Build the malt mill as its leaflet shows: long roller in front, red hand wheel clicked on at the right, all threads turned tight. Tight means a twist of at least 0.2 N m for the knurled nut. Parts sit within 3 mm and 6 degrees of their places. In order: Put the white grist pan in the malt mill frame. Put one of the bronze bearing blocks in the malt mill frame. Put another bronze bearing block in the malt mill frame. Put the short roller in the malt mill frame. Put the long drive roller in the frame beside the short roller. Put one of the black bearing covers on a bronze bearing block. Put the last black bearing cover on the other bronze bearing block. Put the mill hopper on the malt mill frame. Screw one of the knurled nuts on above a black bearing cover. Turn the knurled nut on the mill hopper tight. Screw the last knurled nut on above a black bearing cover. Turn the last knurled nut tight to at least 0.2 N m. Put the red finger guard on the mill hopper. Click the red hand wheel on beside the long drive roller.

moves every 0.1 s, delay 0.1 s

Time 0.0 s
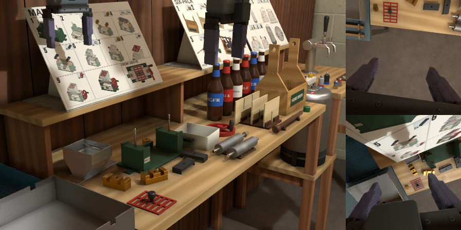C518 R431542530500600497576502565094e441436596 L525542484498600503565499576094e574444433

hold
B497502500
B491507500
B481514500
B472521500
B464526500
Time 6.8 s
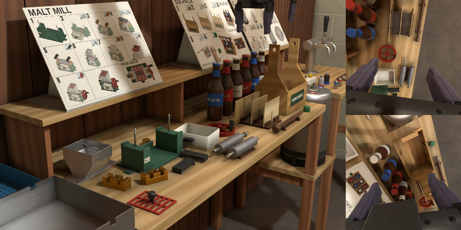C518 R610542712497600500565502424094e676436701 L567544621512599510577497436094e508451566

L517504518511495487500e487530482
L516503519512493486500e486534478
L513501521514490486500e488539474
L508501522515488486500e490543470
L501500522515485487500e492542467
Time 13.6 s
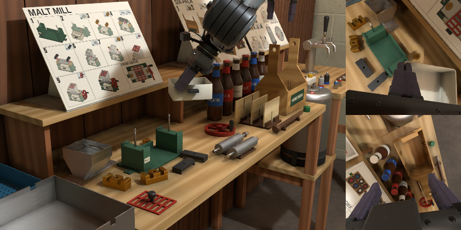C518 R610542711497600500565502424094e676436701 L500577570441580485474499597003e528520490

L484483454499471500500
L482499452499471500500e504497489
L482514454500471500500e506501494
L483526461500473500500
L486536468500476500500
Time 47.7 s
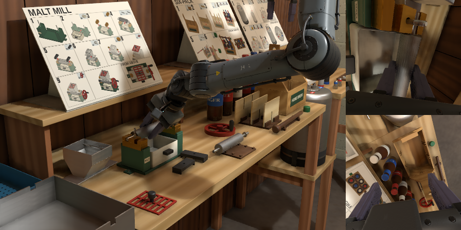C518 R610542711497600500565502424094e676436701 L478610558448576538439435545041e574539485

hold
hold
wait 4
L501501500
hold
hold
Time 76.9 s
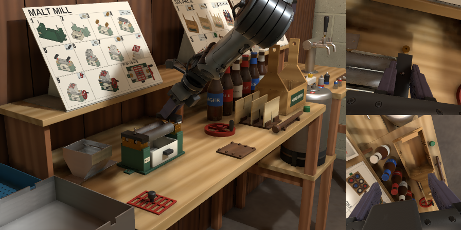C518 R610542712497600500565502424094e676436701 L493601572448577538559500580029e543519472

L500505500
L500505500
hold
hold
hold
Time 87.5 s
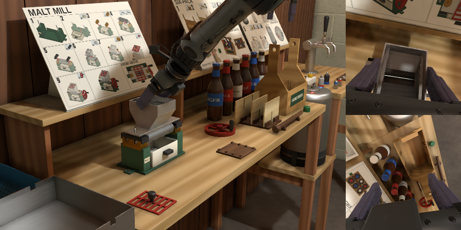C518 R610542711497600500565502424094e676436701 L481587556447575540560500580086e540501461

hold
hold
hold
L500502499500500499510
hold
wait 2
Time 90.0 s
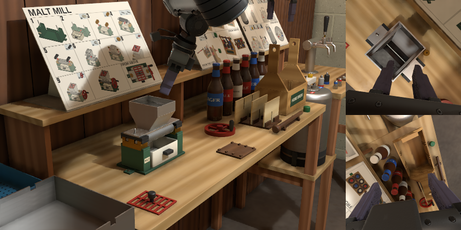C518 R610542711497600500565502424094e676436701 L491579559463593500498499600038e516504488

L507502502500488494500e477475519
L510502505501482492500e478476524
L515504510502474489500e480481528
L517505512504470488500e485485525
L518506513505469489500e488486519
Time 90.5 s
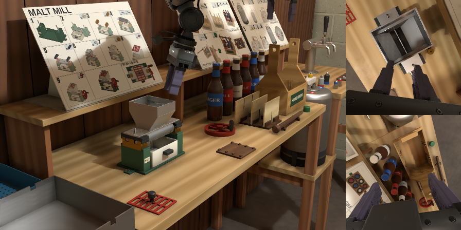C518 R610542712497600500565502424094e676436701 L498581563478597492462499593038e505492500

L517507514507468490500e491485513
L515507516508467490500e494487507
L514508517509467491500e499496501
L513510517510467493500e503504495
L512511517511467495500e506509490
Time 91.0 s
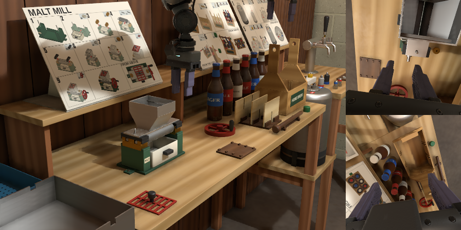C518 R610542711497600500565502424094e676436701 L506585571500600500415500553038e503488503

L510511518511467496500e509515487
L508511518511467497500e510515485
L505512518512468499500e509512488
L503512518512468501500
L502513516511468502500
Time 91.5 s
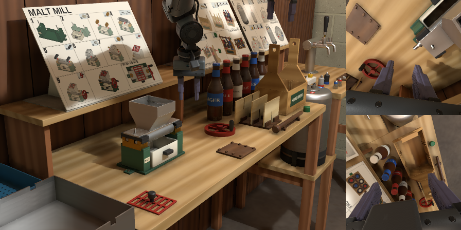C518 R610542712497600500565502424094e676436701 L510591581498598521400500493038e508496497

L499513515510468503500
L497513515510468504500
L495514514509469506500
L494514512508470507500
L492513511507470507500e508520511
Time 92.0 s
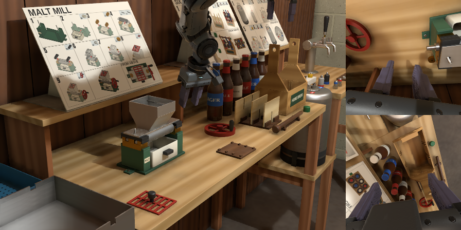C518 R610542711497600500565502424094e676436701 L509599589475592531422500437038e513506497

L491513510506470508500e508521516
L489513509505470509500e509523519
L489513506504471508500
L488512504503472509500
L487511503502472509500
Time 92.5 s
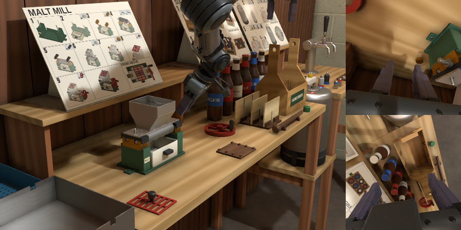C518 R610542711497600500565502424094e676436701 L503606593448584518468500405038e518518507

L487511502501472509500
L486510501500473509500
L487509499499473509500
L487509498498474509500
L482513498497478511500
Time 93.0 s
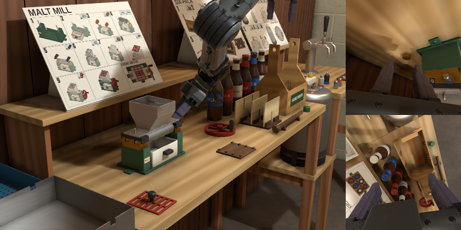C518 R610542711497600500565502424094e676436701 L496612593434574486521500402038e527530523

L473517497495484513500
L470517496496491510500
L473517495
L483512494
L494505498500501500500
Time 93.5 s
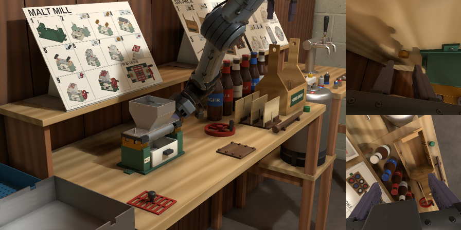C518 R610542712497600500565502424094e676436701 L483621591428562468541500409038e531531538

hold
hold
L494503497
L488508493
L485510492
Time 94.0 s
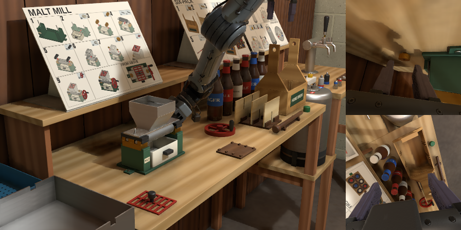C518 R610542712497600500565502424094e676436701 L480623590428562469540500408038e531531539

L486512494
L487512495
L489510495
L493505496
hold
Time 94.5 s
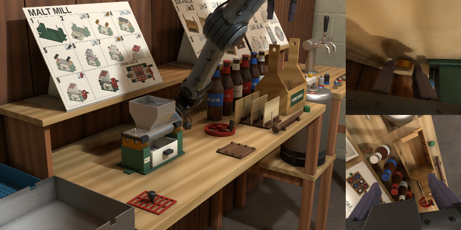C518 R610542711497600500565502424094e676436701 L473628587428562468540500408038e532531542

hold
L500500500500500500462
hold
hold
hold
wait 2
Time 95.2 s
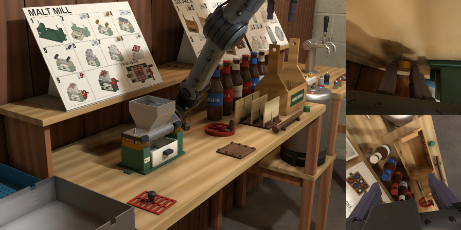C518 R610542711497600500565502424094e676436701 L473628587428562469540500408026e532531542

hold
hold
L510493505500502500500
L521486510500504500500e490495486
L528486512500513501500
L532490512500522501500
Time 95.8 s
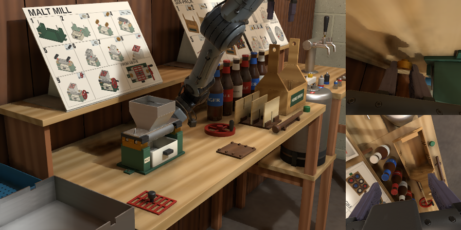C518 R610542712497600500565502424094e676436701 L481624591425561476530501405026e528529536

L537497506500525500500
L537503503500525500500
L530509501499521500500
L521513500499515500500
L511511500500508500500
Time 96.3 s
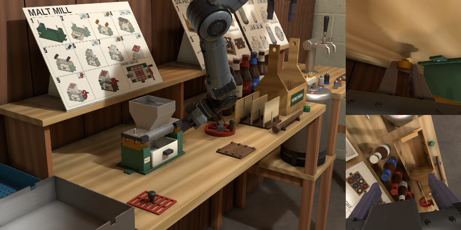C518 R610542711497600500565502424094e676436701 L498626592421561508490500400026e520523534

L503508500
L499504500
hold
L500501500
hold
hold
L500501500500500500521
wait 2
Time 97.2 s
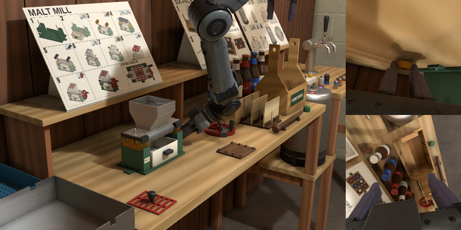C518 R610542711497600500565502424094e676436701 L499628592421561510488500401026e521523535

hold
hold
hold
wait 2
L502489501499501498495
L504479503497503497500
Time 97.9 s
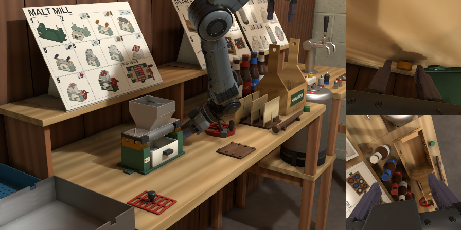C518 R610542712497600500565502424094e676436701 L500627592422562510487500401047e520522534

L507478506492509492500
L514483509487515487500e489488477
L515483508487516484500e494493474
L512481507488516483500
L504481502488516483500
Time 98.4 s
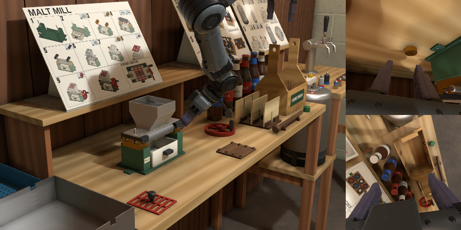C518 R610542712497600500565502424094e676436701 L506616596442580512461486409042e515517522

L497482498489515483500
L491489495490513482500
L487497492490513481500
L487507491491512480500
L490515493492511480500e493494518
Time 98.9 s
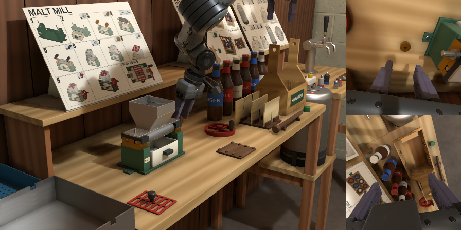C518 R610542711497600500565502424094e676436701 L501612593475597507434488426042e515516518

L497520495493510480500e496497525
L500519497494508482500
L501512499496505489500
hold
L501500499
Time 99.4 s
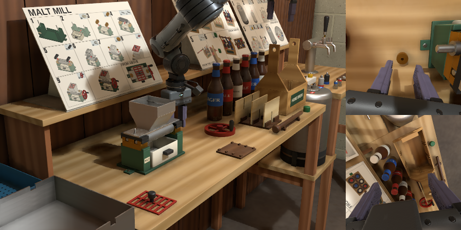C518 R610542712497600500565502424094e676436701 L500619592500600499424500435042e514516528

hold
L500502500
L501512500
L503523499501499500500
L503527499
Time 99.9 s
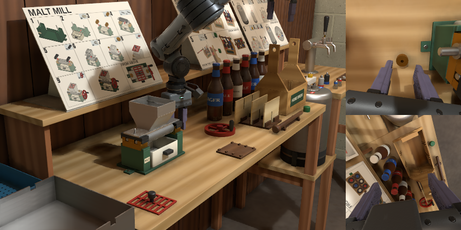C518 R610542712497600500565502424094e676436701 L501624592500600500424500435042e516518529

L501525500
L500515500
hold
hold
L499499500500500500460
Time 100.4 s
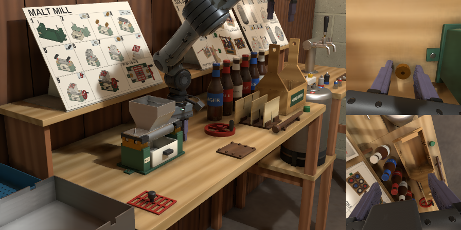C518 R610542711497600500565502424094e676436701 L501631591500600500424500434042e518520531

L500500501500500500460
L500500501500500500460
hold
L500500500500500500461
hold
hold
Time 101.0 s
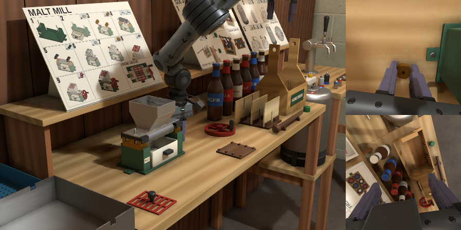C518 R610542711497600500565502424094e676436701 L501631592500600500424500434026e518520532

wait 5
Le507508496
Le513515493
Le514516493
Le514515495
Le516514496
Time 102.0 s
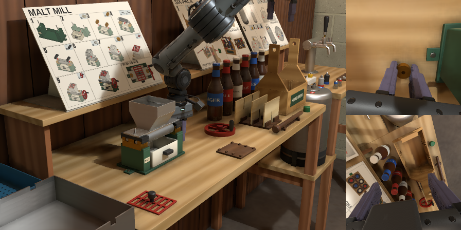C518 R610542711497600500565502424094e676436701 L501631592500600500424500435026e524527529

L500500500e517514496
Le517514497
Le517514498
Le518513498
Le519513499
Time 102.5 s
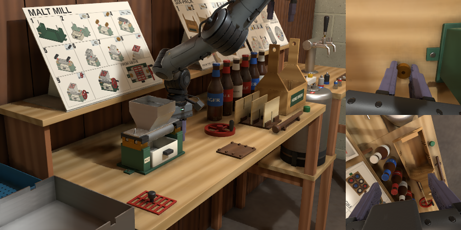C518 R610542711497600500565502424094e676436701 L501631592500600500424500435026e533534527

Le519513500
Le520512501
Le520511502
Le520510502
Le520510502
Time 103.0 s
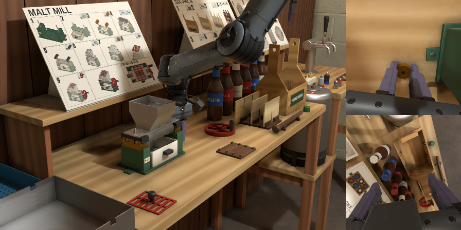C518 R610542711497600500565502424094e676436701 L501631592500600500424500435026e544540528

Le520509503
Le520509504
Le519508504
Le518506504
L500493501500496500500
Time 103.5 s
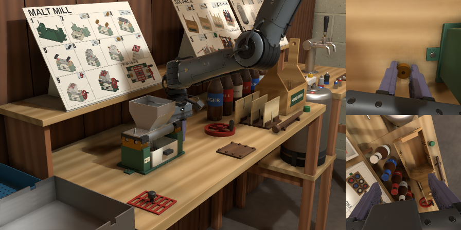C518 R610542711497600500565502424094e676436701 L501631592500600500424500434026e555545530

L500483501500489500500
L500477500500475500500
L501476500500460500500
L502476500499453500500
L502476499499451500500
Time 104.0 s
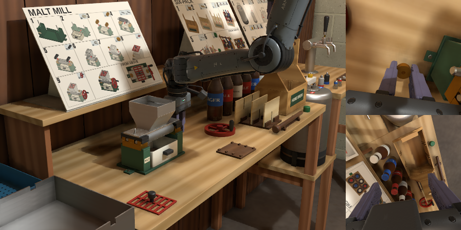C518 R610542711497600500565502424094e676436701 L502621592500600501462501408026e566547532

L502476499500450501500
L503476499500450500500
L503475498500451500500
L502476497499451500500
L501476496499451500500
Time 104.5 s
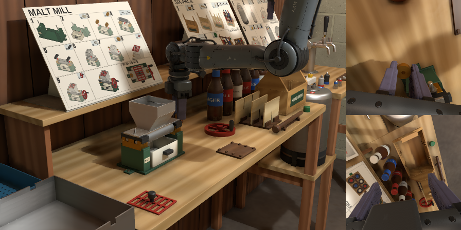C518 R610542712497600500565502424094e676436701 L503607591500600501553501415026e573548532

L500476495500451500500
L500477494500450500500
L500478492500450500500
L498478490500451500500
L496479488499451499500
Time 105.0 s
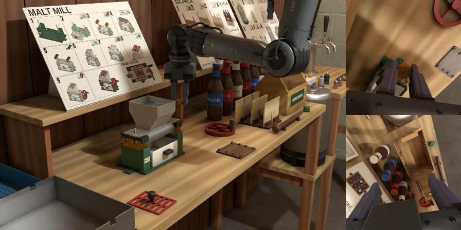C518 R610542712497600500565502424094e676436701 L503595587499600501600501494026e569548527

L494481486499450499500
L493484484500450500500
L492488482500451500500
L490493480500451500500e488497488
L488500480500450500500e488497489
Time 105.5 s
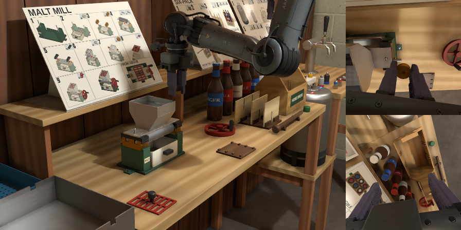C518 R610542711497600500565502424094e676436701 L499586579500600500563500578026e561546520

L489507481499450499500
L490512485499454500500e482494494
L493517491500460500500e474491496
L496515494500472500500e476491498
hold
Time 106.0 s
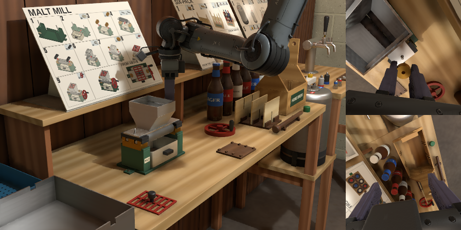C518 R610542712497600500565502424094e676436701 L494592571500600500484500599026e551543517

L500501500499498500500
hold
hold
L500505501
L501514501e517507515
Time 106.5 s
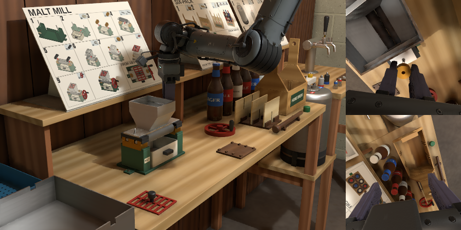C518 R610542711497600500565502424094e676436701 L494593571500600500478500598026e550543518

L502517501501500500500e522509518
L502514501e518507514
L499509500e512504510
L500507499e509502507
L501505500e507502505
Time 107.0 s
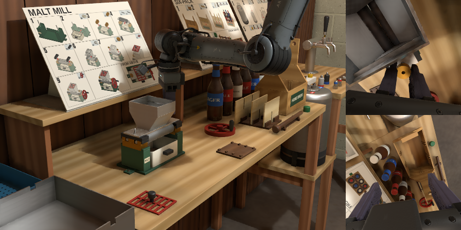C518 R610542712497600500565502424094e676436701 L494600571500600500478500598026e559546525

hold
L500500500
hold
hold
L500501500
L500503500
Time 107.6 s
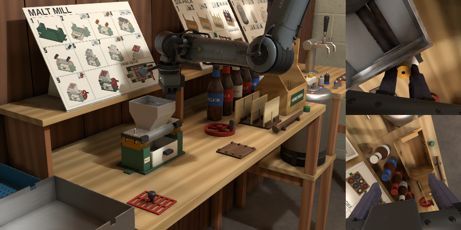C518 R610542711497600500565502424094e676436701 L495601571500600500478500598026e560547526

L500504500
L500504500
hold
hold
L500502500500523500500
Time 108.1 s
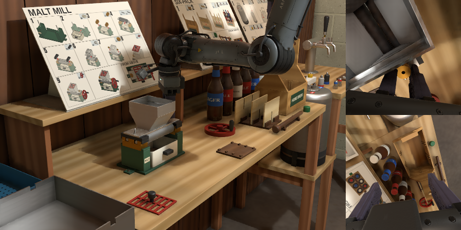C518 R610542711497600500565502424094e676436701 L495602571500600500478500598026e561547527

L500502501500545500500
L500502501500552500500
L500502501500553500500
L500502501500554500500
L500502501500554500500
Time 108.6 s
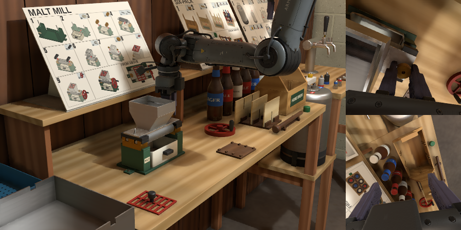C518 R610542711497600500565502424094e676436701 L495602571501600500557500582026e566548527

L500502501500554500500
L501502502501554500500
L501502502501554500500
L501502502501554500500
L501502502501554500500
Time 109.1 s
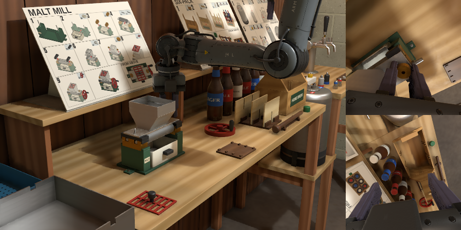C518 R610542711497600500565502424094e676436701 L495602571500600500600500495026e572549527

L501502502501554500500
L501502502500553500500
L501502501500554500500
L502502501501554500500
L502502501500554499500
